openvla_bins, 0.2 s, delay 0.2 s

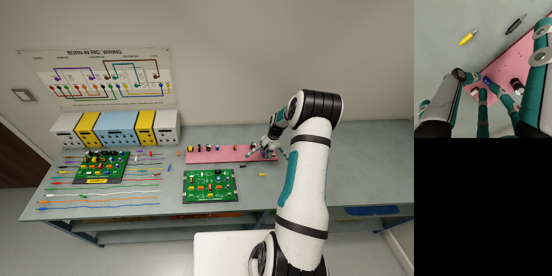R 336 89 1031, -1 66 75, 8 -75 66, 24, tips 0 -20 146, 112 -36 129, 12 16 146, -12 16 147, -113 -37 129. Base. Camera 922, 0 -66 -75

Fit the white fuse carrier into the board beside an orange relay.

142 128 140 129 125 123 38 128 128 128 128 128 128 128 128 128 128 128 128 128 128 128 128 128 128
